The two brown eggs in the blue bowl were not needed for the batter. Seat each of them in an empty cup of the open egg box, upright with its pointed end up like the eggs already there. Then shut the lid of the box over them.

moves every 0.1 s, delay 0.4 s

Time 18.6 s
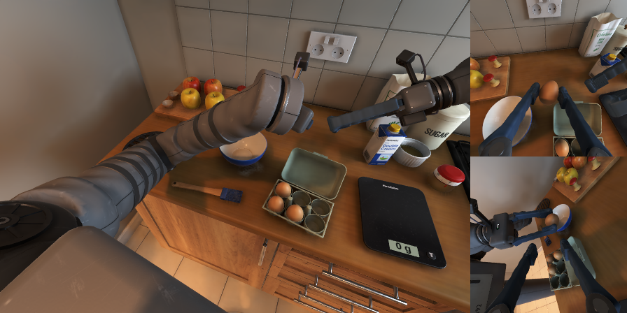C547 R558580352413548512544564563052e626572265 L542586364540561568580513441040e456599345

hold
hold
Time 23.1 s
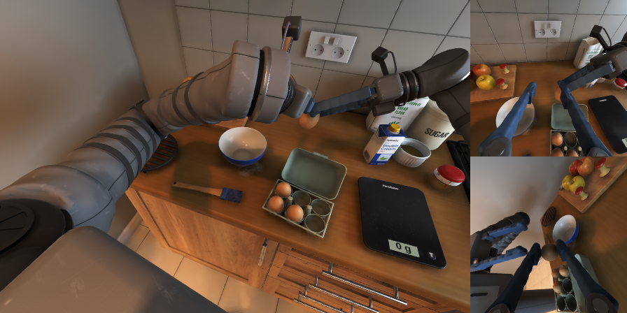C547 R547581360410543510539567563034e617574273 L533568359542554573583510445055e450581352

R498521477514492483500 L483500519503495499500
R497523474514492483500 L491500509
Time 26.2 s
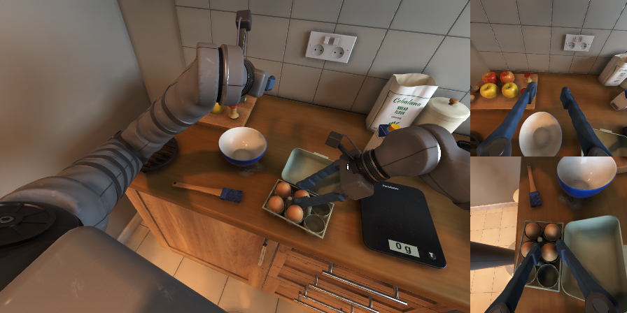C547 R543621328444581517530500595034e632580253 L516569381532545583591511459055e437596345

R501497500
R503492500
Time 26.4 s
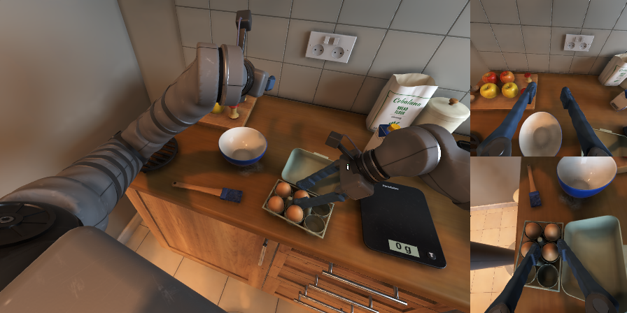C547 R543621328444581517530500595040e632580253 L516569381532545583591511459055e437596345

R506483503
R510475508500501500500
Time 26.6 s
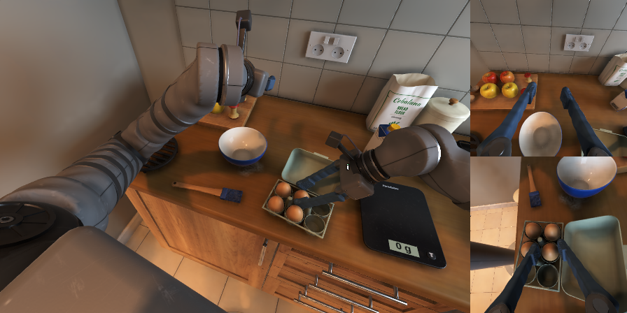C547 R543621328444581517530500595040e632580253 L516569381532545583591511459055e437596345

R516468518500503499500
R520464529500504499500
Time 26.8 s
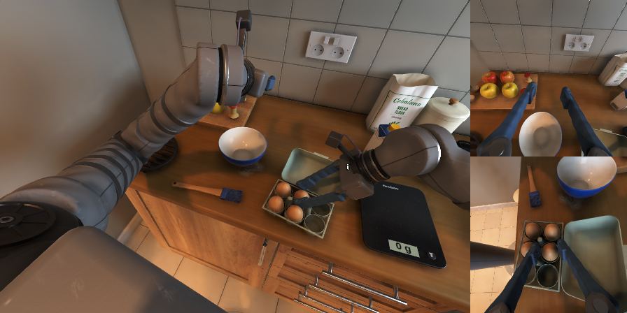C547 R543621328444581517530500595040e632579253 L516569381532545583591511459055e437596345

R524467540499506499500
R525473548499507499500
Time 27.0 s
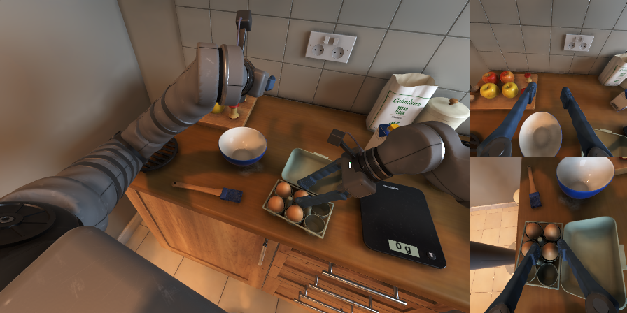C547 R544619328444581517530500595040e632578253 L516569381532545583591511459055e437596345

R527482554500508499500
R527490558500508499500
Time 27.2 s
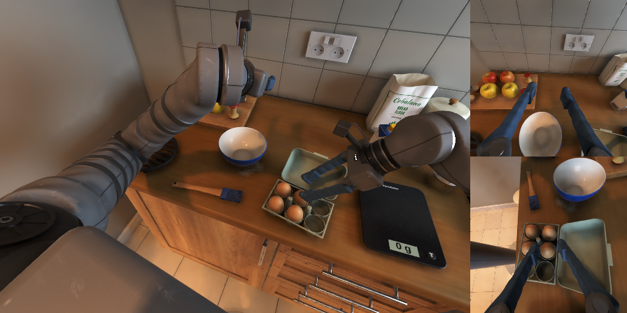C547 R546614331445581518531500595040e633575254 L516569381532545583591511459055e437596345

R527498560500508499500e479493528
R527504560500509499500
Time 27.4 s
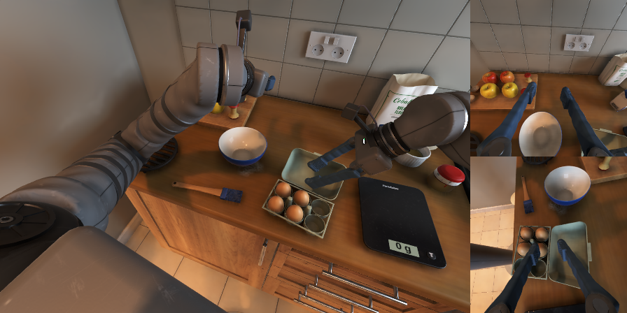C547 R550607337446582519534500594040e632571257 L516569381532545583591511459055e437596345

R525508555500508499500
R523510549501508498500
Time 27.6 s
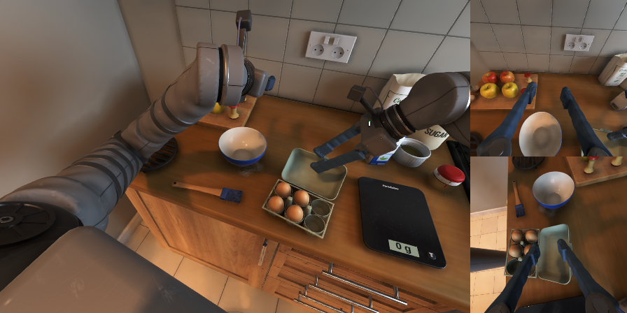C547 R554604345447582521538501593040e630567261 L516569381532545583591511459055e437596345

R518509538501506498500
R513507527
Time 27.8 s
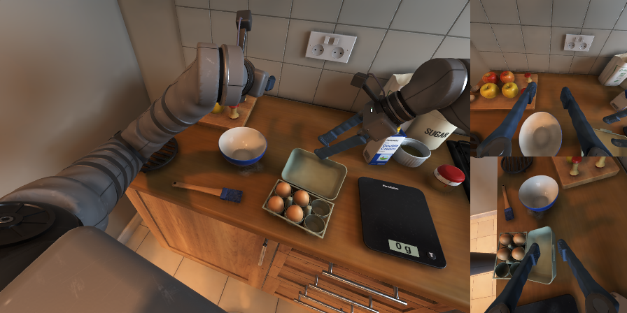C547 R559603356448582523542501591040e627565266 L516569381532545583591511459055e437596345

hold
R504502506
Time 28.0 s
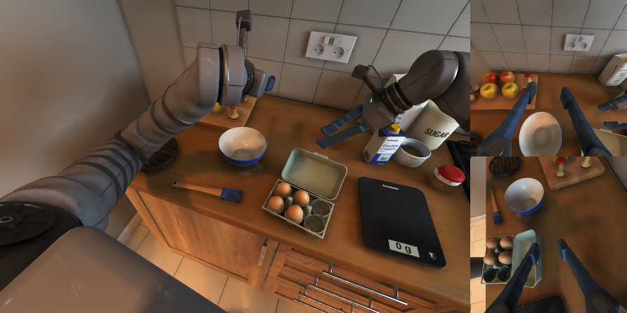C547 R563604365449582525546501589040e622565271 L516569381532545583591511459055e437596345

hold
R501501501500501500500
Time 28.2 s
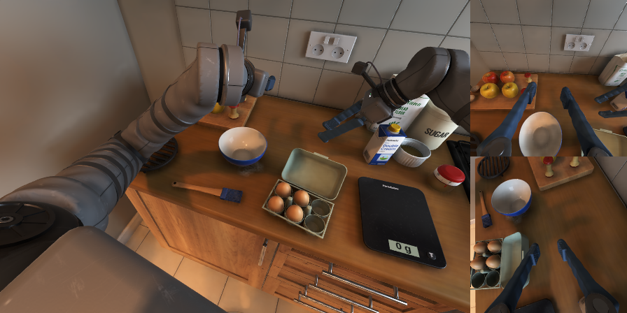C547 R567605373451583527549501587040e618564275 L516569381532545583591511459055e437596345

hold
hold
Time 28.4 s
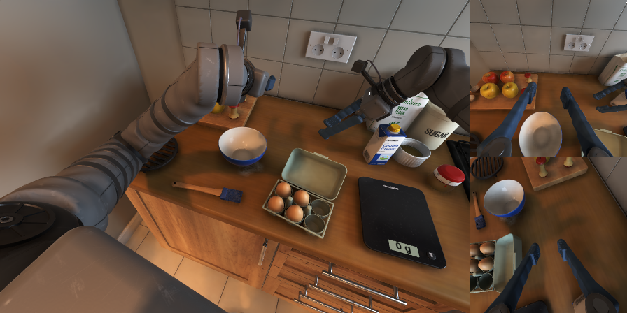C547 R568606376452583528550501586040e616563277 L516569381532545583591511459055e437596345

R500506500500500500540
R500513501500501500540
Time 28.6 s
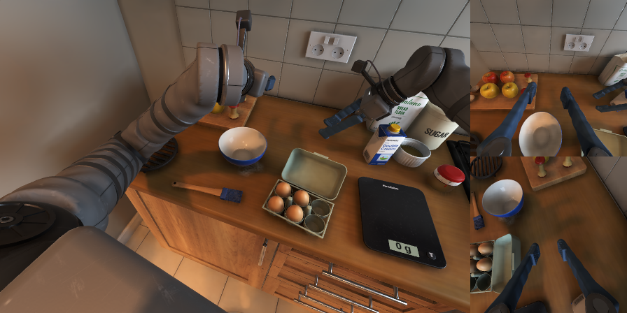C547 R569606376452583528550500586040e616563277 L516569381532545583591511459055e437596345

R501524502500501500540
R501532503500501500540
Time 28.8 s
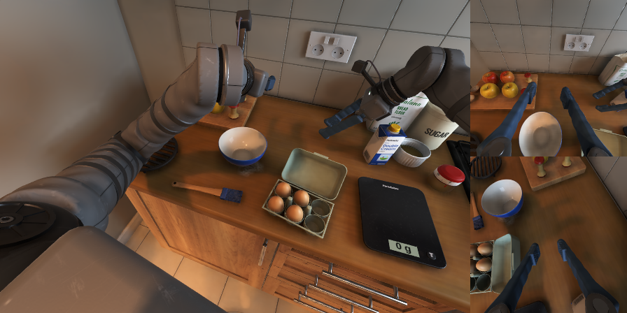C547 R569606376452583528551500586040e616564277 L516569381532545583591511459055e437596345

R501538501501501500540
R499539499501501500540
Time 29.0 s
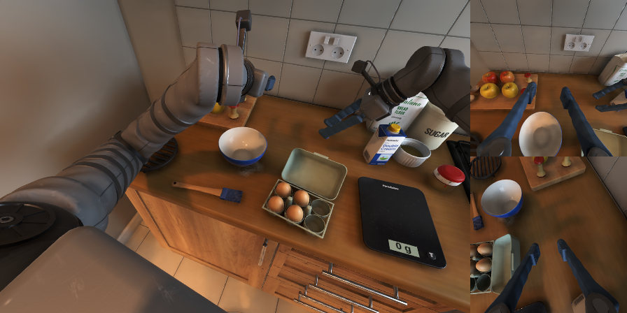C547 R569607376452583528551500586040e616564277 L516569381532545583591511459055e437596345

R498536496501501500540
R496530494500500500526
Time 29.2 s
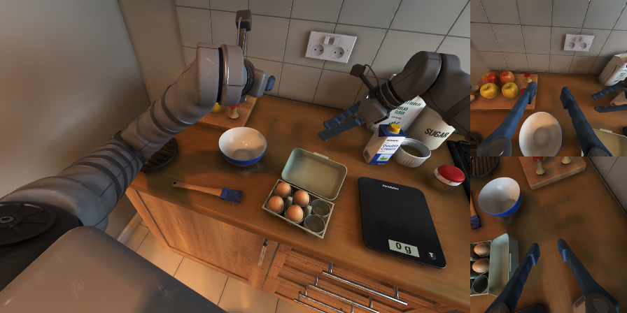C547 R569610377452583529552500586047e616565277 L516569381532545583591511459055e437596345

R495516492
R495501491
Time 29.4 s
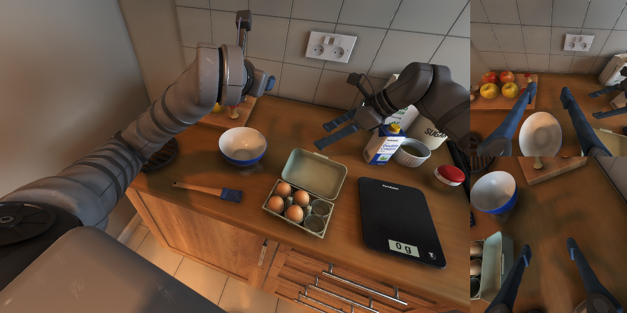C547 R569616377452583529552500586081e615569277 L516569381532545583591511459055e437596345

R495483492
R495472492
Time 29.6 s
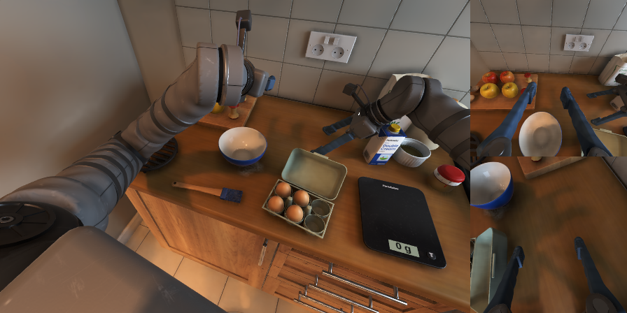C547 R569623377452583530552500585121e616573275 L516569381532545583591511459055e437596345

R494465490
R491463486
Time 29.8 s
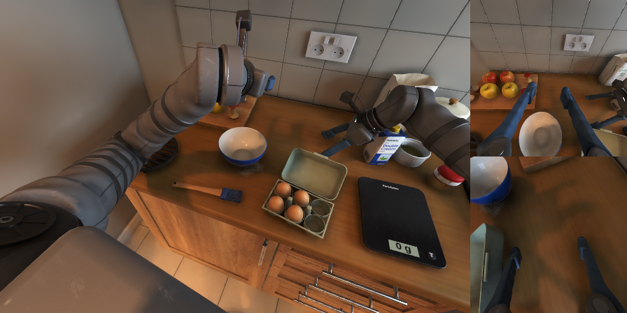C547 R568627375452583529552500585124e616575274 L516569381532545583591511459055e437596345

R489463481
R486465475
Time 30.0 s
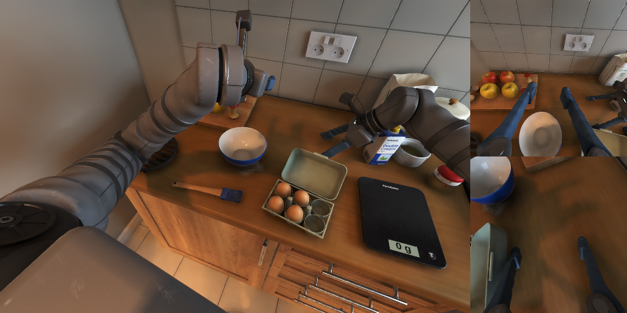C547 R567625374452583529552500585124e617575273 L516569381532545583591511459055e437596345

R481469468e515493486
R477475462
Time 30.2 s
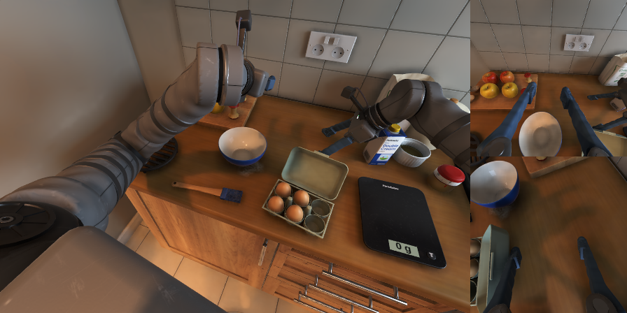C547 R566620372452583530552500585124e619572273 L516569381532545583591511459055e437596345

R474484457
R473492456
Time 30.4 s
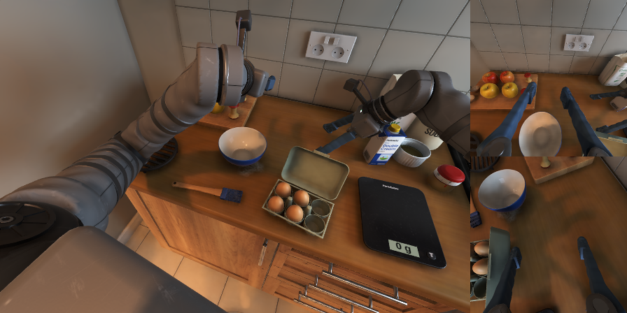C547 R564613370453583530552500585124e621569271 L516569381532545583591511459055e437596345

R473502455
R473510456
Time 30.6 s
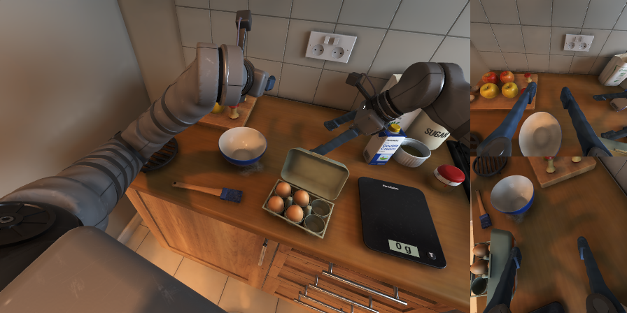C547 R562607365453583530553499585124e624567269 L516569381532545583591511459055e437596345

R476518460
R480522466
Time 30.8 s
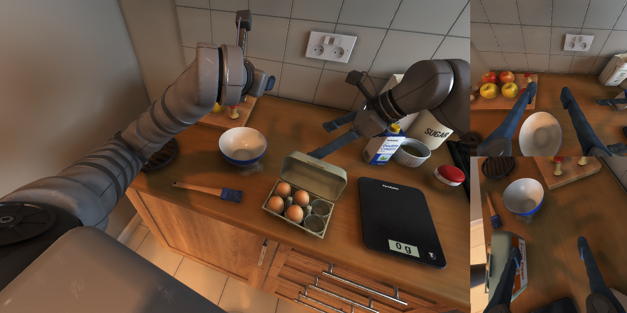C547 R557604358453583530553499585124e626567266 L516569381532545583591511459055e437596345

R485522475
R489519482
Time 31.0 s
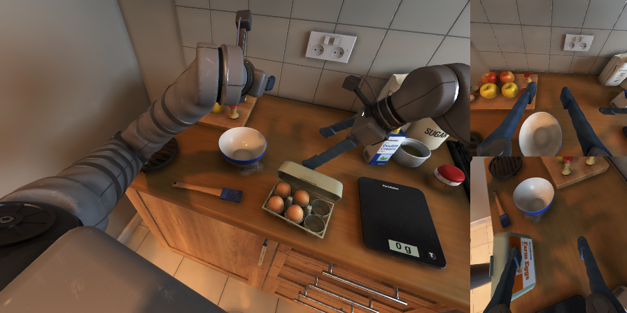C547 R553603350453583530553499585124e629568263 L516569381532545583591511459055e437597345

R493514489
R496510493
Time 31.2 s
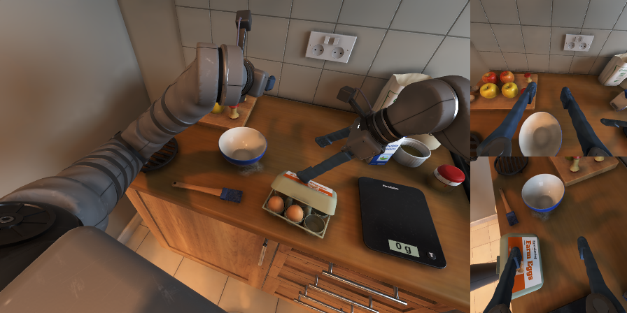C547 R548606343453583530553499585124e630570260 L516569381532545583591511459055e437596345

hold
hold
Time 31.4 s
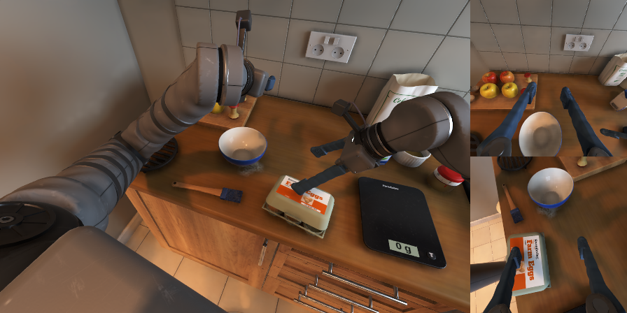C547 R545610338453583530553499585124e631573258 L516569381532545583591511459055e437596345

hold
hold
